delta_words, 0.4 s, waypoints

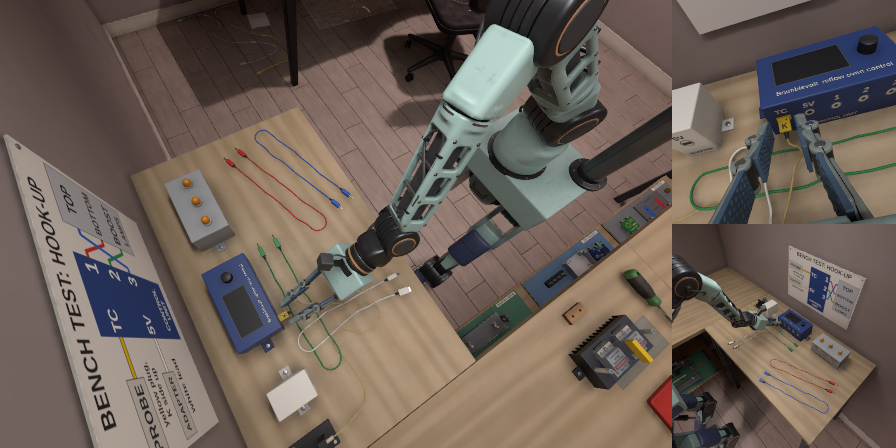R -42 674 72, -67 61 -41, -52 0 85, 29. Camera 744, 7 93 37, 100 -7 0

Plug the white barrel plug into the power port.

R right 32 up 32 away 20 tipaway 0
